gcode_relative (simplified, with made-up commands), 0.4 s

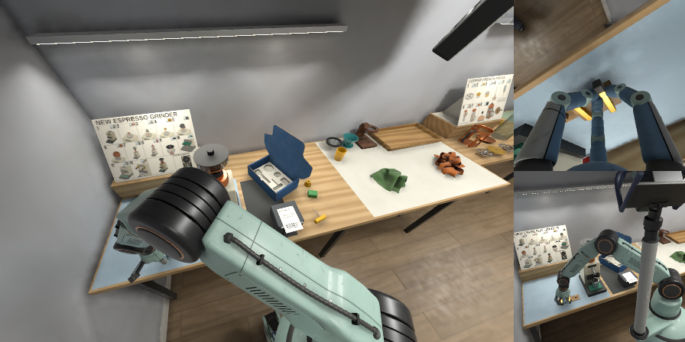R 376 476 845, 18 10 -98, 86 46 21, 5, tips 0 -8 144, 14 10 146, -6 -1 142. Base. Camera 48 187 1557, 66 -20 -72, -29 -96 0

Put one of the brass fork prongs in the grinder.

G91 G1 X-4.7 Y-17.9 Z68.9 A0.0 B0.0 C0.0 S21.9
M100 (index) 0.6 -0.1 1.1
